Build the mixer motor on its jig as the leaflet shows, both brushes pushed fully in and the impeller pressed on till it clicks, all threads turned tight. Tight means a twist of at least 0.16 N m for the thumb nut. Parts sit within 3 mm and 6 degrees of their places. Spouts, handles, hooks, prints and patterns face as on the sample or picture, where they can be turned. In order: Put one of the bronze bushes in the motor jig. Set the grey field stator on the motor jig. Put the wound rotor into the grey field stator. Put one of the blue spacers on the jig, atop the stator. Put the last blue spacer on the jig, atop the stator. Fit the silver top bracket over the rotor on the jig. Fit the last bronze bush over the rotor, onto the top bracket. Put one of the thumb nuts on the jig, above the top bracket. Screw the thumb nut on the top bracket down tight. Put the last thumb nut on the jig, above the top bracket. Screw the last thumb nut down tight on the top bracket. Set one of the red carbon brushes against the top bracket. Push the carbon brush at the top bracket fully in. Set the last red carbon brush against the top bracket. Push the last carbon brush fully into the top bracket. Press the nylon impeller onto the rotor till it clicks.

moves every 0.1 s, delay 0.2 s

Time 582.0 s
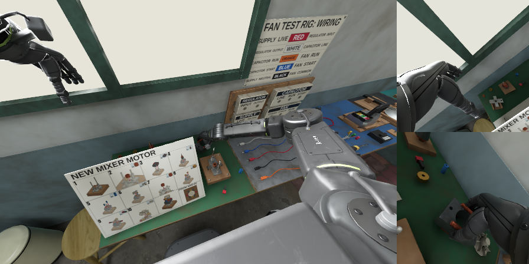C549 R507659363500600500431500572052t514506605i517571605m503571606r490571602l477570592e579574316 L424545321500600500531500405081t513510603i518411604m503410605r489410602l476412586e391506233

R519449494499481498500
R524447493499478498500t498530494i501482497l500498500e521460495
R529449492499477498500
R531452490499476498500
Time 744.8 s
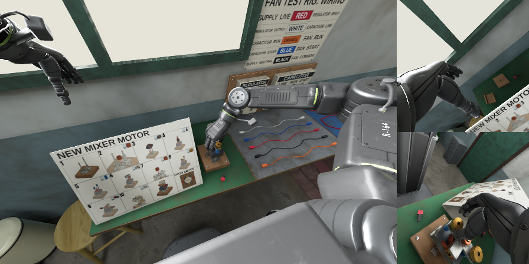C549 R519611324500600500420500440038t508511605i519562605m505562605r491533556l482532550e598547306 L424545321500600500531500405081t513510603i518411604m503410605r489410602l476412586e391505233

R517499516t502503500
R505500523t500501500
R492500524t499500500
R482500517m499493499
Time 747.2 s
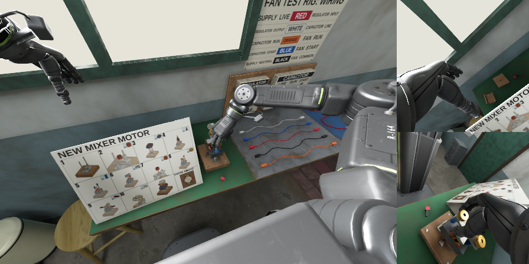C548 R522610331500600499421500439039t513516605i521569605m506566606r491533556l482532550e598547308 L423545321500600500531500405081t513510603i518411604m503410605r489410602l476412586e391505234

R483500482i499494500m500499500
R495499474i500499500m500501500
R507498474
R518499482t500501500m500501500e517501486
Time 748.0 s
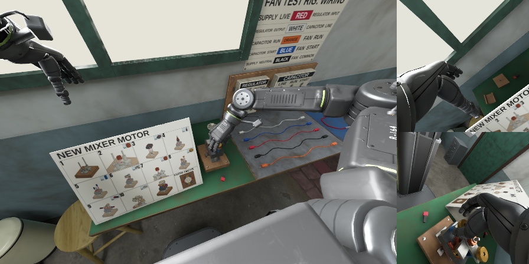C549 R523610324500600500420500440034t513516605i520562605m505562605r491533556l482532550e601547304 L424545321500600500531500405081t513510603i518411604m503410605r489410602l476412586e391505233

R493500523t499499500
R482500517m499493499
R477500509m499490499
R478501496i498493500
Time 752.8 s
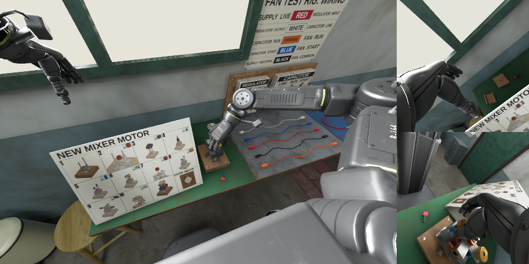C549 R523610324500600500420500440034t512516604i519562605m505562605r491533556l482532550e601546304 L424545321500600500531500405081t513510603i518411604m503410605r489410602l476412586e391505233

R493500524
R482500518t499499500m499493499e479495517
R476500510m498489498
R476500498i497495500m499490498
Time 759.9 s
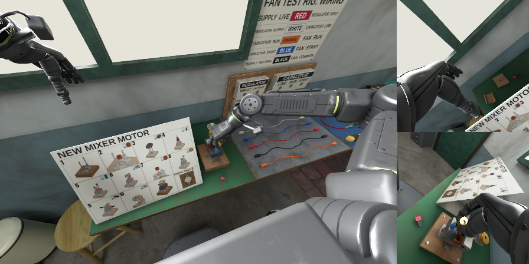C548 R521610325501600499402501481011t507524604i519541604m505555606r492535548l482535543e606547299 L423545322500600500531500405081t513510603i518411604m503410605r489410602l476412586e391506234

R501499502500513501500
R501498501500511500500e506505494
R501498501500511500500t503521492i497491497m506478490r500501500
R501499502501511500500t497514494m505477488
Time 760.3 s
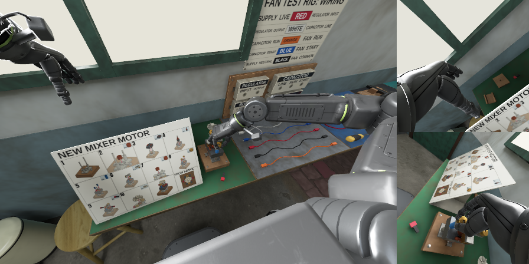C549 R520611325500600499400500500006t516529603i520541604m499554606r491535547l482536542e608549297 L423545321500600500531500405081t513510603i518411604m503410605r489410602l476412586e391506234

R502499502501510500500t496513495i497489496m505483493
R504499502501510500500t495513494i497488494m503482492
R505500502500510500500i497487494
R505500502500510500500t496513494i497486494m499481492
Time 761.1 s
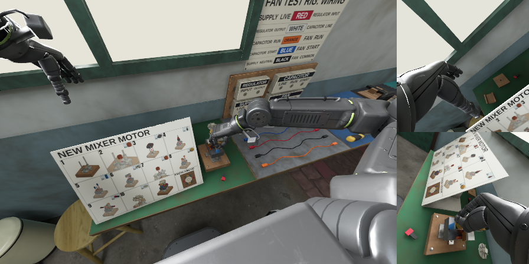C549 R520610325500600500402500522000t521537601i520542606m509552607r491536547l482536542e611549295 L424545321500600500531500405081t513510603i518411604m503410605r489410602l476412586e392505234

R505500501500517500500m497479490
hold
hold
hold
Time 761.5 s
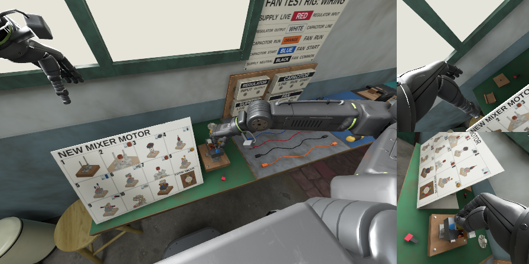C549 R520610325500600500408500539000t521536602i521542606m505554608r491536547l482536542e612550294 L424545321501600500531500405081t513510603i518411604m503410605r489410602l476412586e392505234

hold
hold
R505498500t496514493i495487494m498481490l500499501
R506494500t494502499i498499499m498491495r500500502l500500502
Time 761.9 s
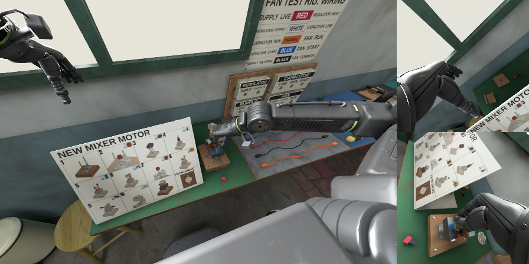C549 R520609325499600500409499540000t521536602i521542606m507554608r491536547l482536542e612550293 L424545321500600500531500405081t513510603i518411604m503410605r489410602l476412586e392505234

R506491500t492486502i500513500m498503497r500497505l501498505
R505489501t492480503i501517500m497508497r500498504l501498504
R504489502t492480503i500517500m499506497r500499506l500499503
R502493500500497499500i500512499m498504498r500500504
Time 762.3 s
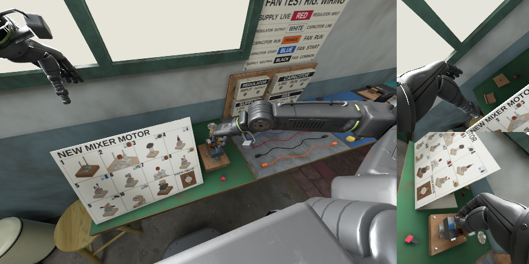C549 R521608325500600500409500541016t516527603i520553606m507559606r491534551l482533547e612549293 L424545321500600500531500405081t513510603i518411604m503410605r489410602l476412586e392505234

R500497499500483499500t499496500i500504499m498502500l500500501
R499498498500466499500i500500499m499500500l500500501
R499499499500454500500t501501500l500500501
R499499500500448501500i500499500l501500501e483494521
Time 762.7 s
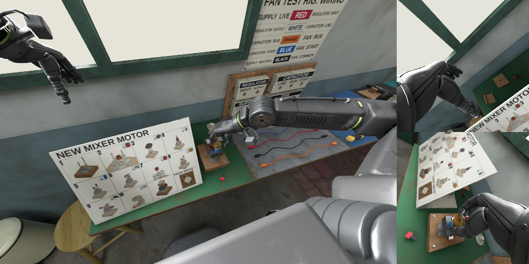C549 R521606325501600499403501526034t512516604i520563605m505563605r491534555l482533548e611549293 L423545321500600500531500405081t513510603i518411604m503410605r489410602l476412586e391505234

R499499500500445501500
R499499499500444501500
R499498498500444501500l500500501
R499498498499447501500e467496530
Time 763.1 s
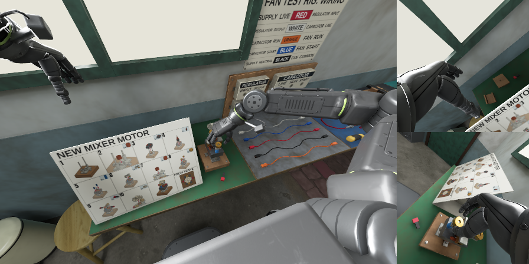C549 R521606326502600500405501467033t513517604i520562605m505562605r491534555l482533549e604548301 L423545321500600500531500405081t513510603i518411604m503410605r489410602l476412586e391505233

R499498499499462501500
R499499499
hold
R500500498501497500500
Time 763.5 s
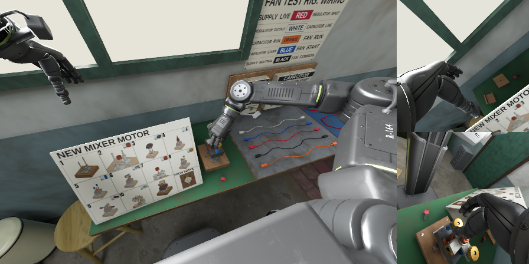C549 R521606325500600499431500428033t513517604i520562605m505562605r491534555l482533550e597547308 L424545321500600500531500405081t513510603i518411604m503410605r489410602l476412586e391505233

hold
hold
R500499499500500500500
R500501501
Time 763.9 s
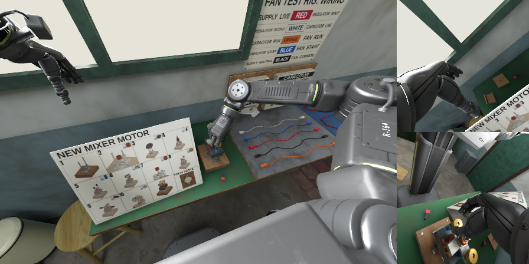C549 R521606325500600500433500426033t513517604i520562605m505562605r491534555l482533550e596547308 L424545321500600500531500405081t513510603i518411604m503410605r489410602l476412586e391505233

R500505502
R499509504
R499511505
R499510505
hold
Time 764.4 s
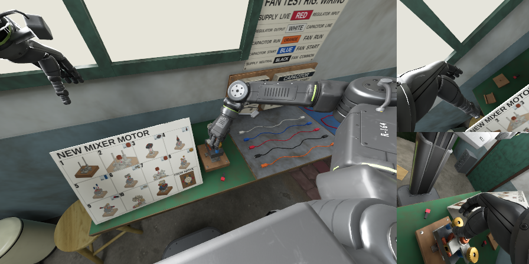C549 R520608326500600500433500426033t513517604i520562605m505562605r491534555l482533550e595548309 L424545321500600500531500405081t513510603i518411604m503410605r489410602l476412586e391505233

hold
hold
Rt500505500i500496500m500496500
hold
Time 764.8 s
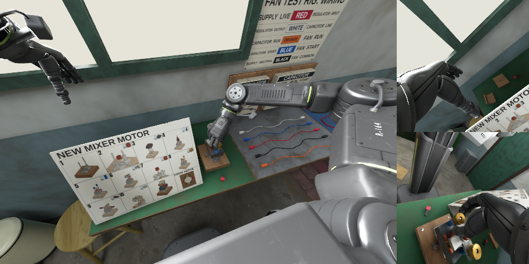C549 R520610328500600500433500426033t513517604i520562605m505562605r491534555l482533550e594548310 L424545321500600500531500405081t513510603i518411604m503410605r489410602l476412586e391505233

Rt500505500i500496500m500496500
Rt500504500i500496500m500496500
Rt500504500i500501500m500496500
Rt500504500i500501500m500496500
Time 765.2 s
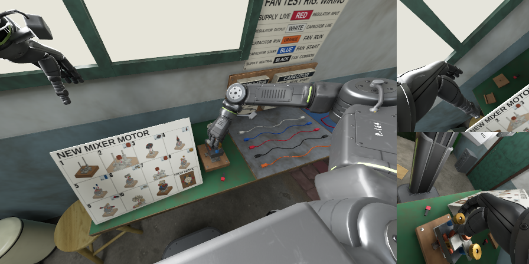C549 R520610328500600500433500426023t513523605i520558605m505558605r491534555l482533550e594548310 L424545321500600500531500405081t513510603i518411604m503410605r489410602l476412586e391505233

R500500499t499500500i500499500m500501500
Rt500507498i499495499m500497499
Rt501512496i499492499m500494498r500500497l500500498
Rl501500498
Rt502513496i499493498m500494498
Rt502515495i499492498m500493498r500500498l501501498
Rt502516494i499491497m500493497r500500498
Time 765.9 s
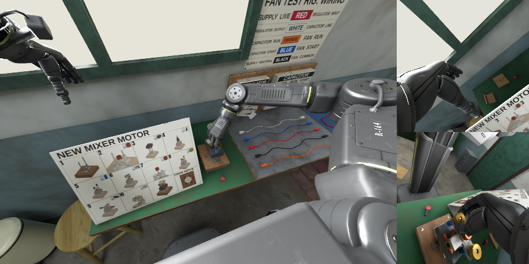C549 R520610328500600500433500426018t513526604i520557605m505555605r492534553l482533548e594548310 L424545321500600500531500405081t513510603i518411604m503410605r489410602l476412586e391505233

Rt502518494i499490497m499492497r500500498l500500498
R500499499500505500500t502517494r500500498l500500498
R500499499500513500500r500500498
R500499499500521500500
R500499499500525500500r500501498l500500498
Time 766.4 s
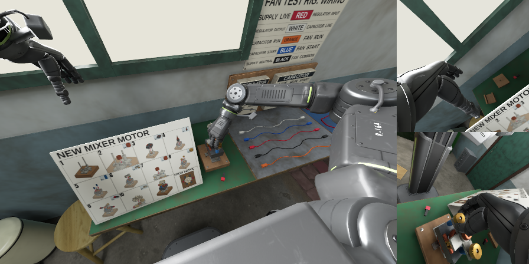C549 R520610328500600499429500430017t512526604i520557605m504553604r492534550l482534545e595548309 L424545321500600500531500405081t513510603i518411604m503410605r489410602l476412586e391505233

R500499499501527500500t504519493i498490497e516498486
R500499499501528500500t506521492i498489497m500491496l500501499
R500499499500528500500t508523491i498488497m500490496r500501499l500501499
R499499499500528500500t510524490i497487496m500489495
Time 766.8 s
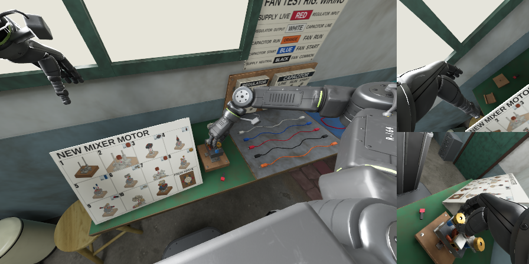C549 R520610328501600500412501453016t508527603i521556605m505554605r492535548l482534543e600548305 L423545321500600500531500405081t513510603i518411604m503410605r489410602l476412586e391505233

R499499500500525501500
R500499499500519501500t512524490i497487496m500491496r500501499
R500498498500514501500
R500498498500511500500
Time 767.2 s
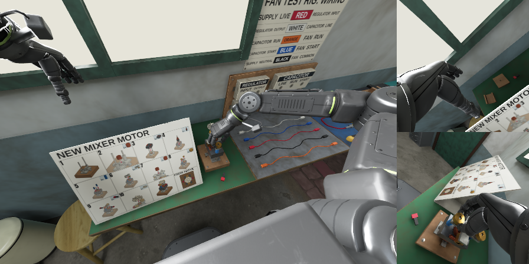C549 R520610328500600499402500479013t507528603i520556605m505551604r492536547l482535543e605549300 L423545321500600500531500405081t513510603i518411604m503410605r489410602l476412586e391505233

R499498498500510500500t514523490i497486495
R499498498501510500500
R499498498501510500500t516523490
R499498498501510500500
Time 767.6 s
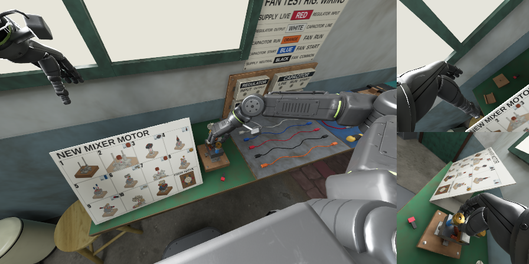C549 R520610328500600499400500491013t506528603i521555605m505551604r492536547l482535543e606549298 L424545321500600500531500405081t513510603i518411604m503410605r489410602l476412586e391505233

R499499498500510500500t517524489e501496498
R499499499500509500500
R499499498500510500500t518525488
R499498497500509500500t517524489i497486495m500495498
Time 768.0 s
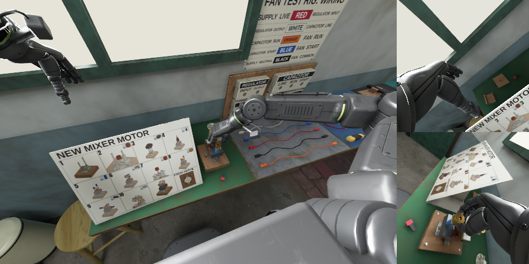C549 R520611328500600500400500502012t508528603i520555605m505549603r492536547l482535543e607548297 L423545321500600500531500405081t513510603i518411604m503410605r489410602l476412586e391505233

R499498495500513500500i497485495m500498499
R499498495500518499500
R499499495500520499500e503505496
R498498496500518500500
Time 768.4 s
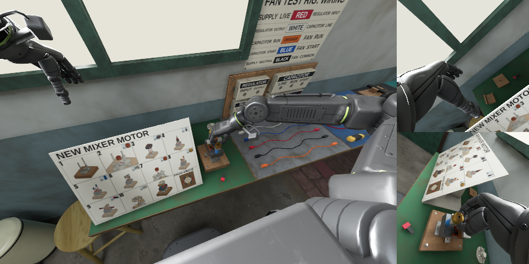C549 R520610328500600500401500515011t508528603i519555605m505549603r492536547l482535543e608548295 L424545321500600500531500405081t513510603i518411604m503410605r489410602l476412586e391505233

R498498496500514500500
R499498496500511500500
R498498495500510500500
R498498495500510500500m500499500
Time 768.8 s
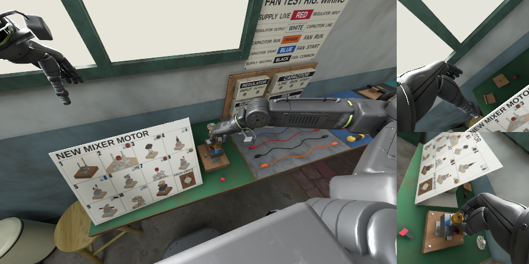C549 R520611328500600500405500532008t508530603i519554605m505547602r492536547l482535543e609549294 L423545321500600500531500405081t513510603i518411604m503410605r489410602l476412586e391505232

R498498495500508500500
hold
R498499495
hold
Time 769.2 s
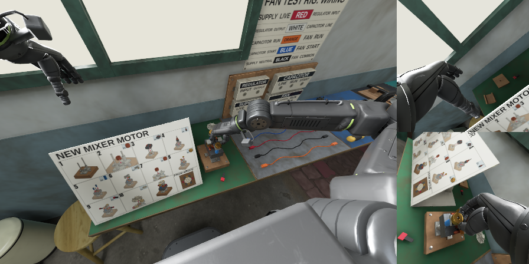C549 R520610328500600500409500541008t507530603i519554605m505548602r492536547l482535543e610550293 L423545321500600500531500405081t513510603i518411604m503410605r489410602l476412586e391505232

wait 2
R498497495t510512497i499493498m500499500
R498496495t501500500i500499500m500499500
R498494495t501499500i500501500m500501500
R498493496t502498500i500502500m500502500
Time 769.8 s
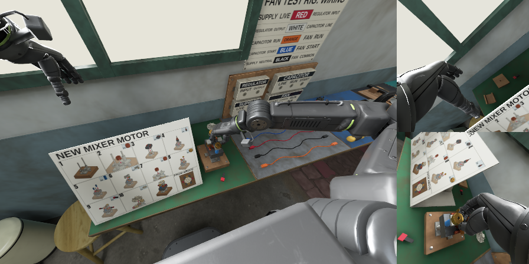C549 R520610328499600500409500541009t505530603i519554605m505548603r492536547l482535543e610550293 L423545321500600500531500405081t513510603i518411604m503410605r489410602l476412586e391505232

R499492496500500499500t503498500i500502500m500503500
R499493497500497499500t503498500i500503500m500503500
R499495498500483499500t506491501i500507500m500509501r500499503l500499503
R500498499500466499500t508489501i501506500m500510501
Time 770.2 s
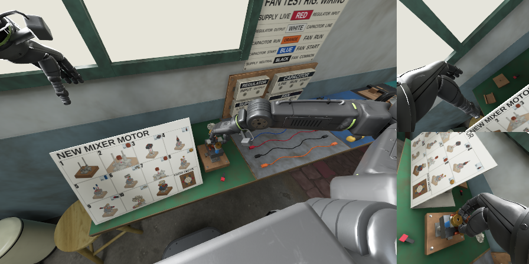C549 R520608328500600500409500541016t505526603i519557605m505551603r492536547l482535543e610550294 L424545321500600500531500405081t513510603i518411604m503410605r489410602l476412586e391505233

R500499500500453500500t506492501i501503500m500508501r500498506l501498505
R500499500500447501500t503497501m500503501r500500504l500499502
R499499500500445501500m500501501r500500503
R499498499500444501500r500500502l500500501e472498529
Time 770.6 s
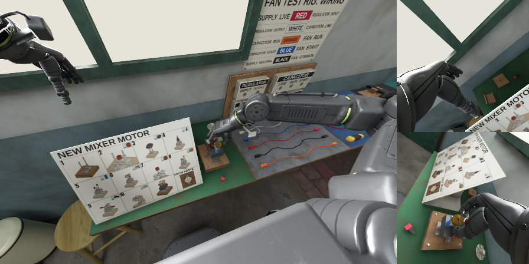C549 R521608328502600500400502498033t512516604i520562605m505561604r492534552l482533547e607549298 L423545321500600500531500405081t513510603i518411604m503410605r489410602l476412586e391505233

R498498498499444501500t500501500
R498498498499447501500
R499499498499462501500r500500501l500500501
R499499499500479501500l500500501e486498511
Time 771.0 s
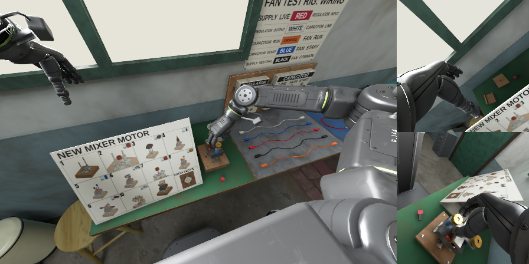C549 R520608328501600500420501440032t512517605i520562605m505561605r492534554l482533548e598549307 L424545321500600500531500405081t513510603i518411604m503410605r489410602l476412586e391505233

Rr500499501l501500502
hold
hold
hold
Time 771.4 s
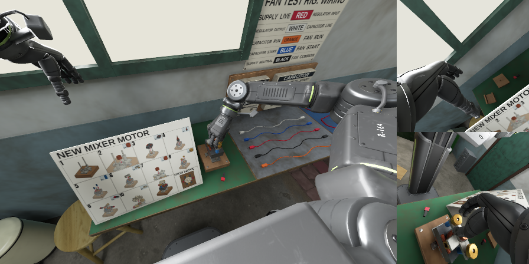C549 R520608328500600500432500427032t512517604i520562605m505561605r492534555l482533550e595548309 L424545321500600500531500405081t513510603i518411604m503410605r489410602l476412586e391505233

R500502499
R501505499
R501506498
R501507498
hold
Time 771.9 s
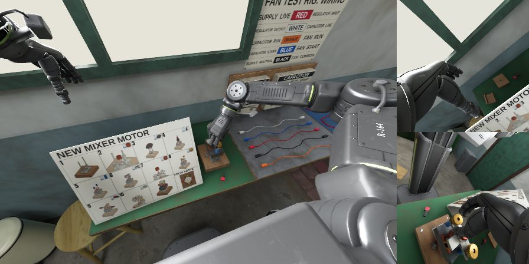C549 R520608328500600500432500427032t512517604i520562605m505561605r492534555l483533550e595548309 L424545321500600500531500405081t513510603i518411604m503410605r489410602l476412586e391505233

hold
hold
Rt500503500i500498500m500497500
Rt500505500i500496500m500495500
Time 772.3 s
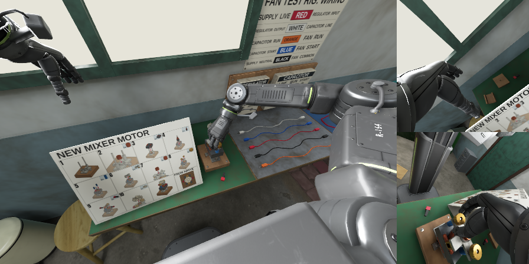C549 R520610327500600500432500427032t512517604i520562605m505561605r492534555l483533550e595549309 L424545321500600500531500405081t513510603i518411604m503410605r489410602l476412586e391505233

Rt500505500i500496500m500495500
Rt500505500i500496500m500495500
Rt500504500i500496500m500495500
Rt500504500i500495500m501500500
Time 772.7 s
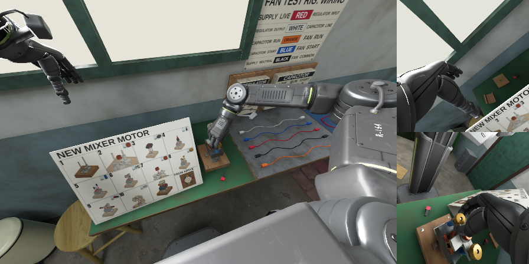C549 R520610327500600500432500427023t513522604i520558605m505557605r492534555l483533550e595549309 L424545321500600500531500405081t513510603i518411604m503410605r489410602l476412586e391505233

Rt500501500i500499500m500499500
Rt501511497i499495499m500494498r500500499l500500499
Rt502520493i499491497m499488495r500500497l500500498
Rt502519493i499490497m499489495
Rt502519493i499489496m500489495l500500498
Rt503519493i498488497m500489496r500500498l500500498
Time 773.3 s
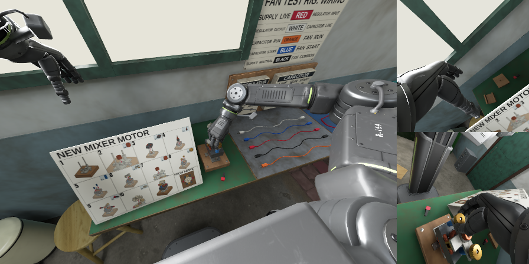C549 R520610327500600500432500427017t512525604i520556605m505554605r492534553l482533549e595549309 L424545321500600500531500405081t513510603i518411604m503410605r489410602l476412586e391505233

Rt503520493r500500498
Rt503522491i498487496m499488495r500500498l501501498
R501499499500501500500t503523491r500500498
R501499499500508500500t503524491r500500498l500500498
R501499499500517500500i498486496m500488495r500501498l500500498
R501499499500523500500t504524490i498486495
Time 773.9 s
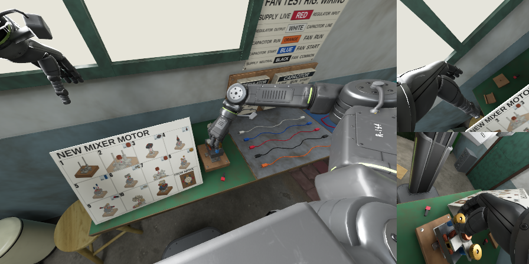C549 R520610327500600500431500427016t512526604i520556605m504553605r492533550l483534545e595549309 L424545321500600500531500405081t513510603i518411604m503410605r489410602l476412586e391505233

R500499499500526500500t505525489m500487494l500501499
R500499499500528500500t507526489i497485495m500486494r499501499e514498487
R500499499500528500500t509526489i497486495
R500499499501528500500l500501499
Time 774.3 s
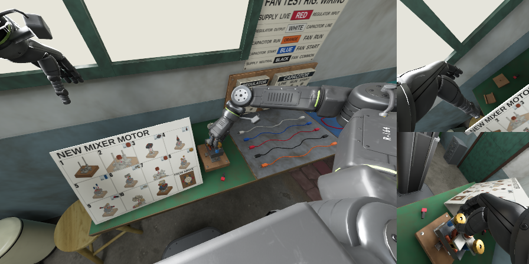C549 R520610327501600499416500446015t508526604i521555605m504554605r492534548l482534544e600549305 L424545321500600500531500405081t513510603i518411604m503410605r489410602l476412586e391505233

R500499500501527500500
R500499500501522501500t514526489m500485493r500501499
R499499501500517501500
R499499501500513500500t515526489
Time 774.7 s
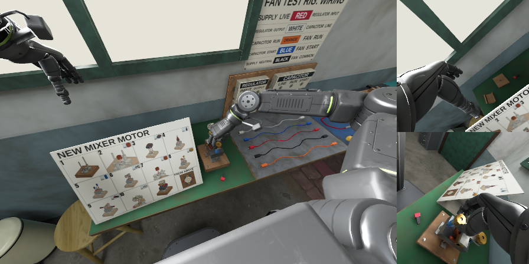C549 R520610327501600500403501474015t506526604i521553605m505555606r491535547l482535543e605549301 L423545321500600500531500405081t513510603i518411604m503410605r489410602l476412586e391505234

R499499501500511500500t516527488
R500500499500497500500
Rt516527487
hold
